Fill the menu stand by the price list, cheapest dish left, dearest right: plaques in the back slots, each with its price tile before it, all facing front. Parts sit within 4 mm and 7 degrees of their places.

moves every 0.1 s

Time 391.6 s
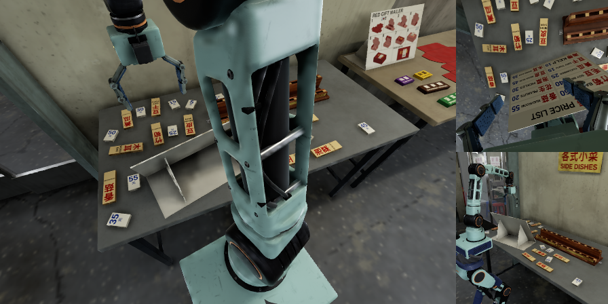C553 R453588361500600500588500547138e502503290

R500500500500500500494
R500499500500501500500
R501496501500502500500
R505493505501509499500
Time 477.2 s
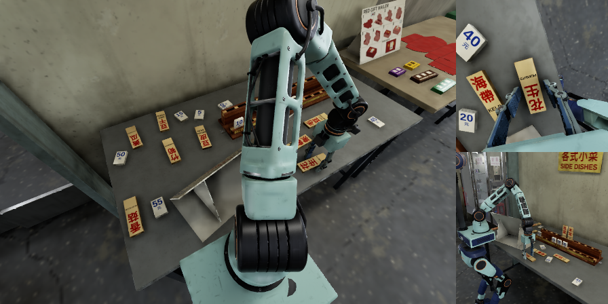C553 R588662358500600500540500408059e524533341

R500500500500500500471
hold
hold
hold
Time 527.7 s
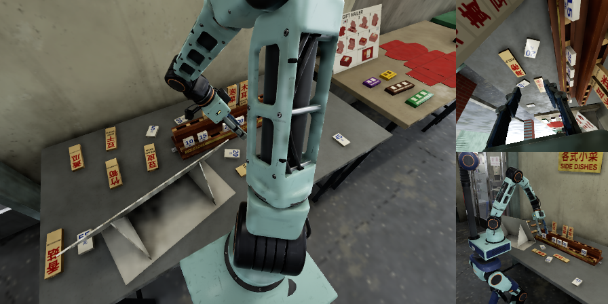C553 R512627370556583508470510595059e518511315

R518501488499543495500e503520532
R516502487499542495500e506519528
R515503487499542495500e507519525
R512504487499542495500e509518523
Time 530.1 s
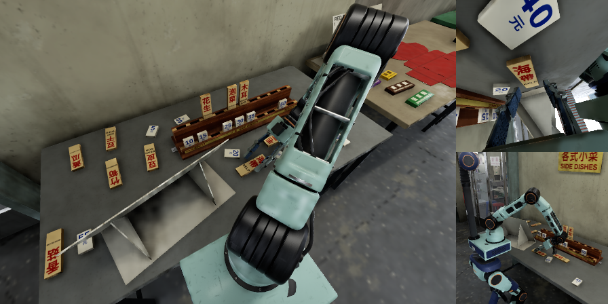C553 R527656356434564461551500414059e557539335

hold
hold
R498507501500499500500
R497513502
R498513502
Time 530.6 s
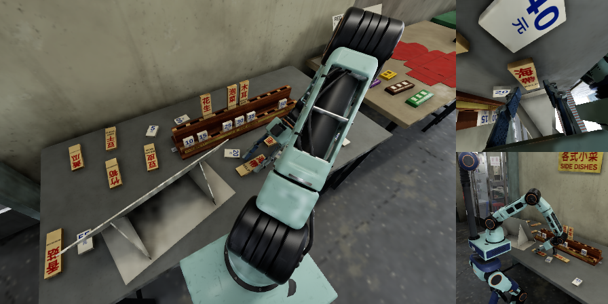C553 R526659356435564460552500415059e557541336

R500509500
R500504500
Re503501499
R500500500500500500471
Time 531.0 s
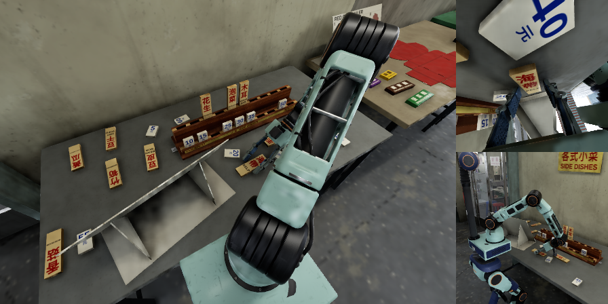C553 R526661356435564460552500415059e558543337

hold
hold
hold
hold
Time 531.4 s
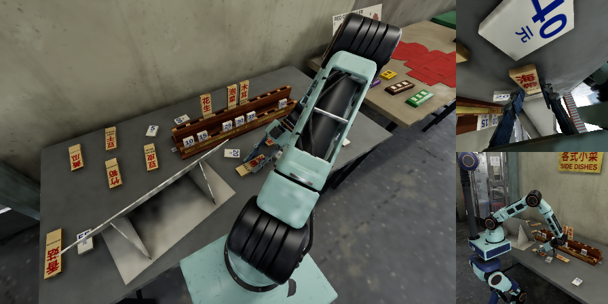C553 R526661356435564460552500415041e558543337

hold
hold
hold
R500497500
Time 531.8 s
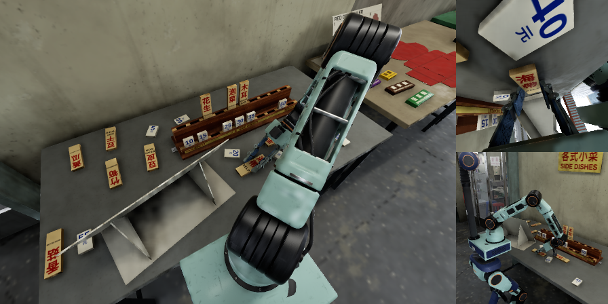C553 R526661356435564460552500415041e558543337

R500492500
R499482501
R496472502502499500500
R489462506508494497500
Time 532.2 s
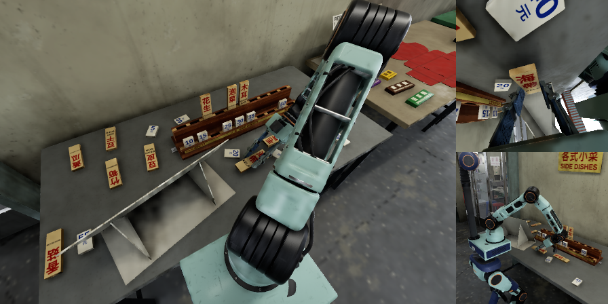C553 R525654356435565461553501415041e556537334

R482456511515489494500
R475458516521484491500
R470466520524481489500
R464472524527479489500
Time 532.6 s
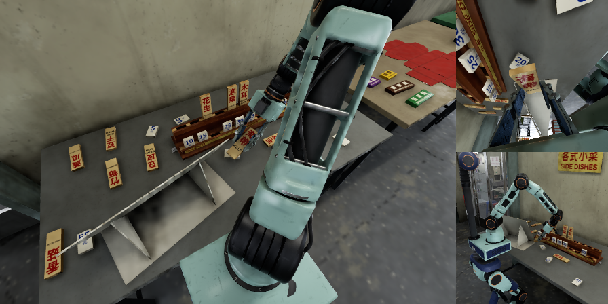C553 R515637363452583470571515431041e540518321

R458476526529477489500
R452480527530475489500
R448484528531474490500
R445487527530472492500
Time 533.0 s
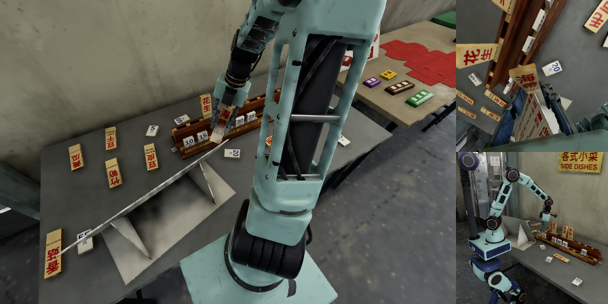C553 R493627377476597501595524478041e525508308

R442488526530471493500
R441491523529471494500
R440492521528471495500
R443496517525473497500
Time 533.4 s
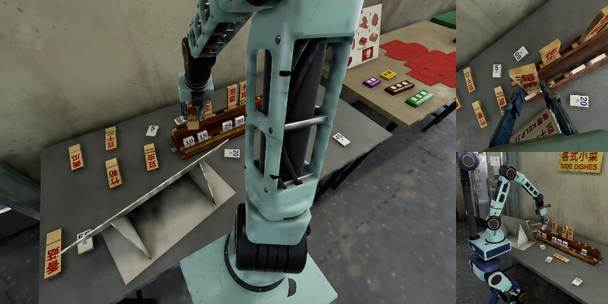C553 R467623387478592531595513529041e516505302

R450499514521477499500
R467503509514485500500
R484506505507493501500
R496506502
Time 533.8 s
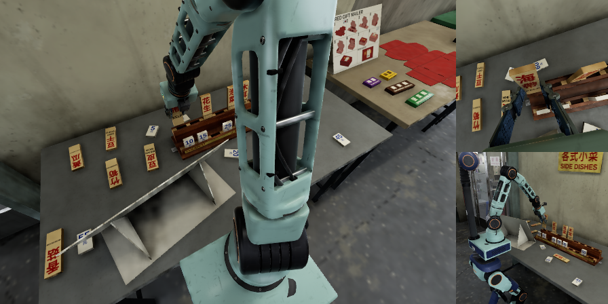C553 R454625390471586542587506548041e511506304

R500504502500500500500
hold
hold
hold
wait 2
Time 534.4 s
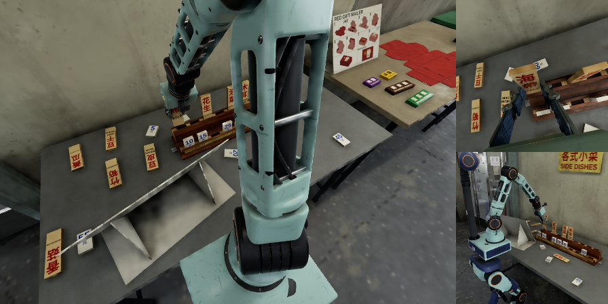C553 R455625390471586542588505548041e511507305

R503506500500501500500
R504512501
R502514501
R501511501
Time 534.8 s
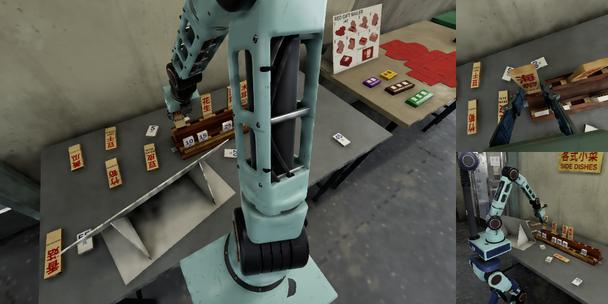C553 R456629390472586542588506547041e510508307

R501507504
R502504506
R502506504504500500500
R502506498509500500500
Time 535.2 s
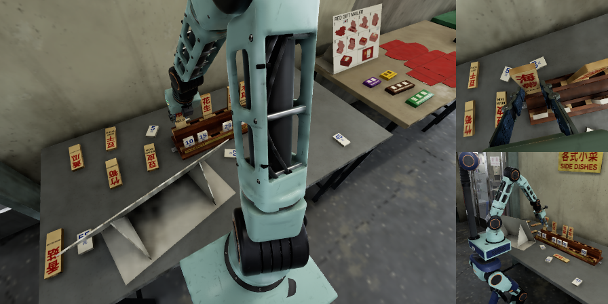C553 R456632392472586542588506548041e509509309

R502506495511500501500
R502506494509501502500
R502507495507501502500e478501492
R502506496505500501500e483502496
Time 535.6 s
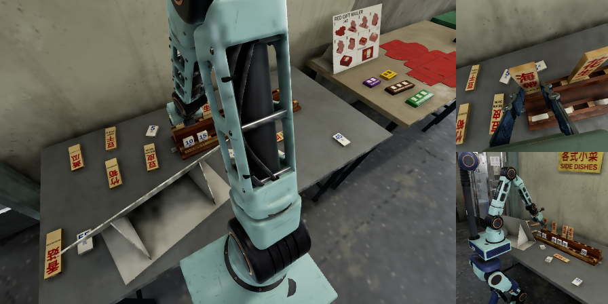C553 R456634389469578555588501548041e499508304

R501506498
R501504499
hold
hold
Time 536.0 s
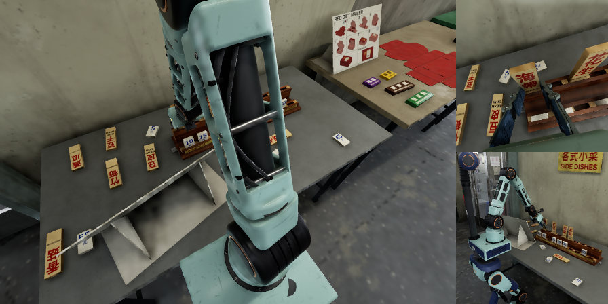C553 R457636389469576557588500548041e496509305

R501502499499500500510
R501502499499500500506
hold
hold
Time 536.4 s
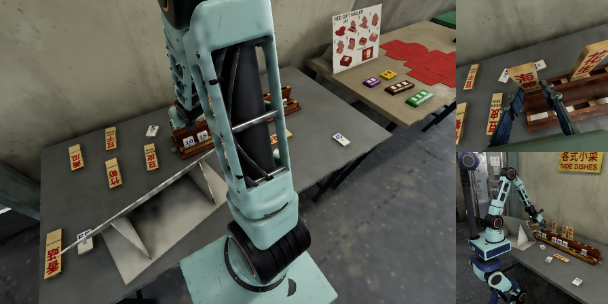C553 R457637389468576557588500548047e497509305

R500498499
R501496497
R504492492
R507488487
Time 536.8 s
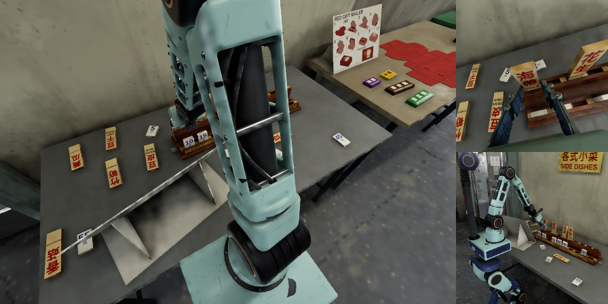C553 R458635387468576557588500548047e498508303

R507487484500500499500
R504490483500499497500
R495500481499491491500
R482512478496479483500
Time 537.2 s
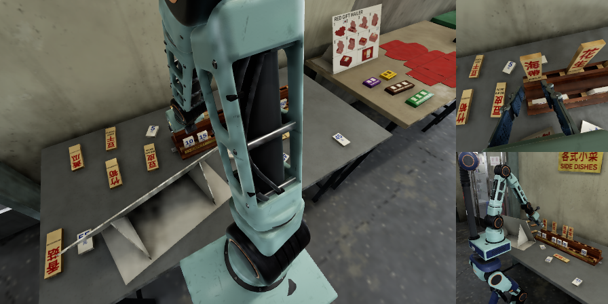C553 R458631379470578555585495553047e501505295

R473519478493470477512
R471521482493467474500
R473518489494466474500
R472517493496466474500
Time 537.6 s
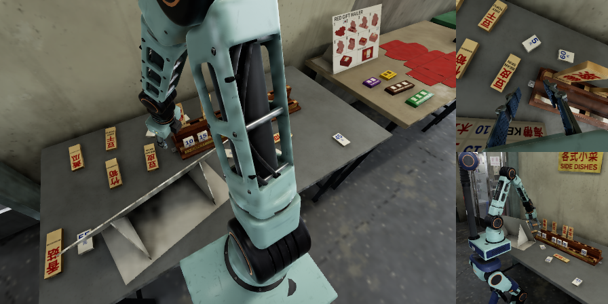C553 R445640372483593532538476589059e498508304

R473514500499466474500
R471511506501466473500
R469508513504466474500
R468507518507465475500
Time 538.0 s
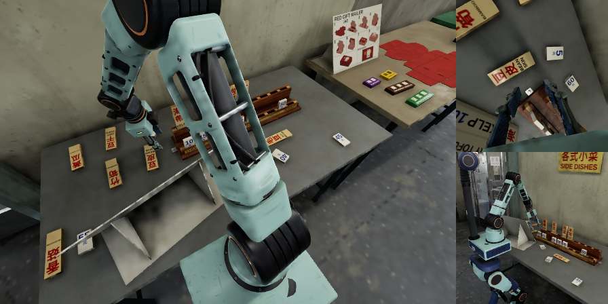C553 R433645375505595531478470593059e485518315

R465505521509465476500
R460504524512465477500
R457503526514465479500
R454502526516465480500
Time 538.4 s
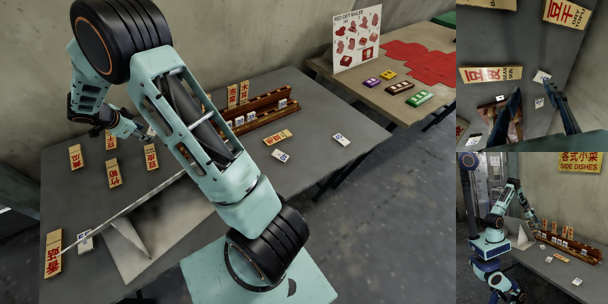C553 R418647385515586549431474567059e468531318

R450501524518464482500
R445502521519463484500
R443503517520463486500
R441506511522463488500e471525484
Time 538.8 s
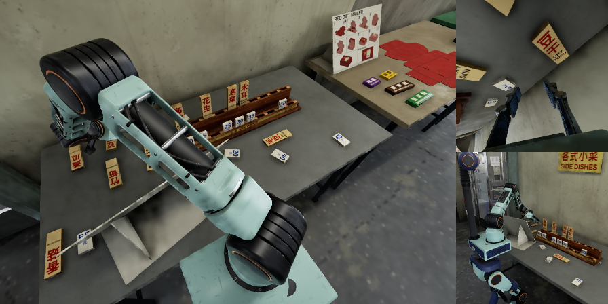C553 R395648394502567574402485516059e453542314

R445510503521465491500
R452515495519469494500
R466517492514477497500
R480518492508486499500
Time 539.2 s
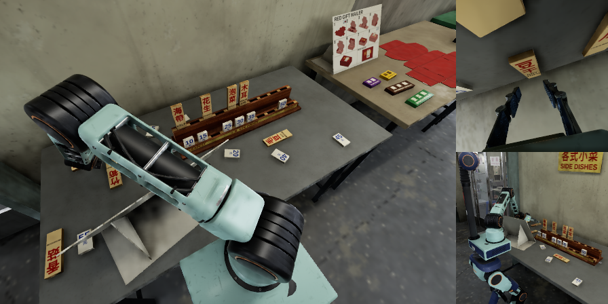C553 R375653394473547584405499470059e444553308

R493513496503494500500
R499507499
R501504500
hold
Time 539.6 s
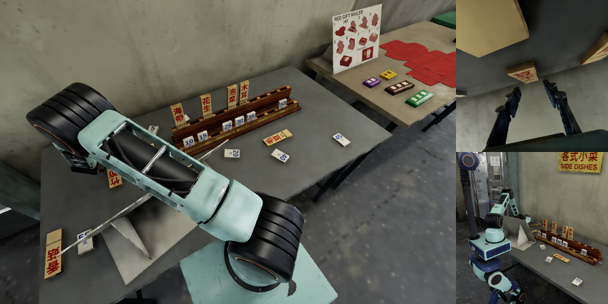C553 R373657393469544584406500465059e442556307

hold
hold
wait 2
R501506500500499500500
R501512499501498500500
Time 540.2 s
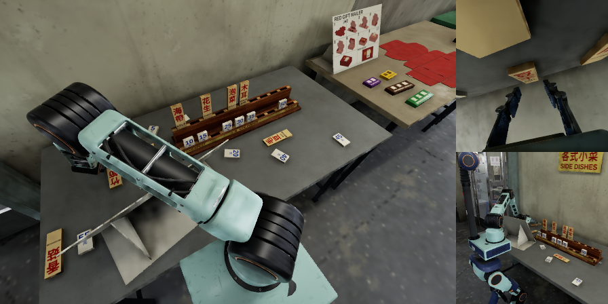C553 R373657393469544584406500465059e442557307

R501513499
R500509499
R500504500
hold
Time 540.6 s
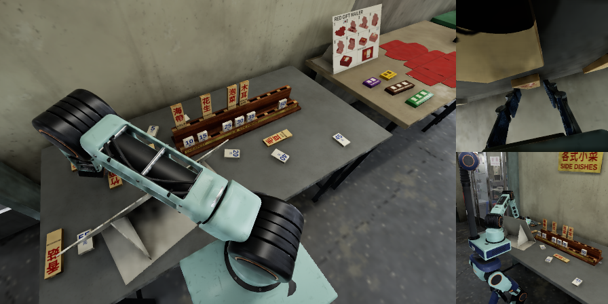C553 R373662393467544584407500464059e441560308

hold
R500500500500500500471
hold
hold
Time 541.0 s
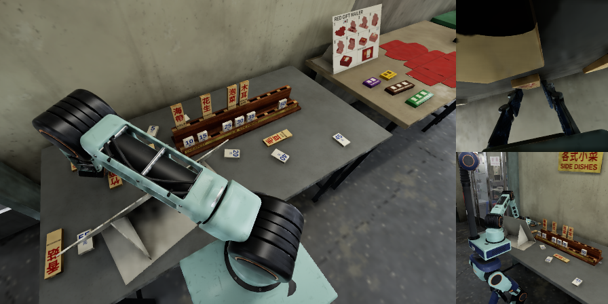C553 R373662393467544584407500464050e441560308

hold
hold
hold
hold
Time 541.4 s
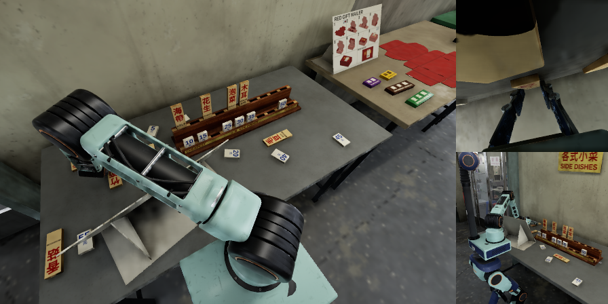C553 R373662393467544584407500464040e441560308

hold
R500496500
R500491500
R501479500
R504467499500501501500
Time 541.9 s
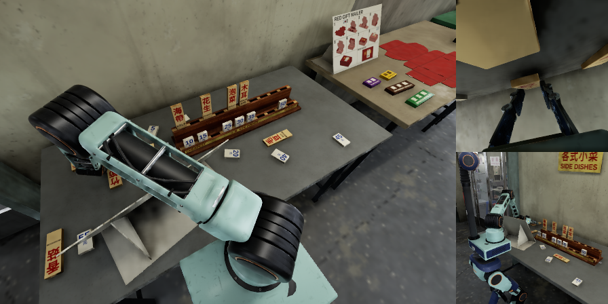C553 R374658393467544584407500463040e442556307

R513452496499506502500
R523445494497512502500
R532444491495519503500e525456489
R539449490492524504500e527461492
